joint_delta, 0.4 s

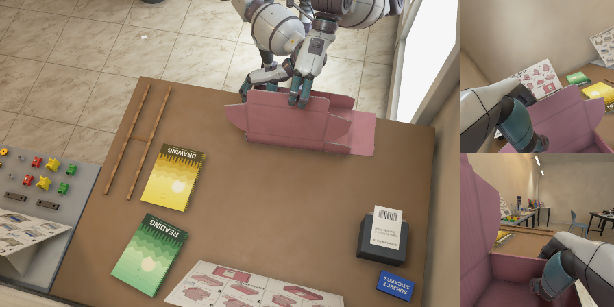R joints 43 -5 -51 76 -36 -115 133, 694 40 838, 50 -19 -85, -3 -98 20, 15, tips 22 39 152, 29 74 154, 6 75 154. L joints 45 21 -14 110 18 -87 28, 768 193 1090, 22 -13 -97, -97 -8 -21, 60, tips 22 -18 153, 30 -98 155, 6 -99 154. Torso joints 543. Base. Camera 1433 285 2087, -39 -20 -90, -28 96 -8

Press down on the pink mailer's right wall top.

R492551535629625532461536t499482501i500521501m500521501 L500500501500501500500499t500500500i500500500m500500500 B500500500
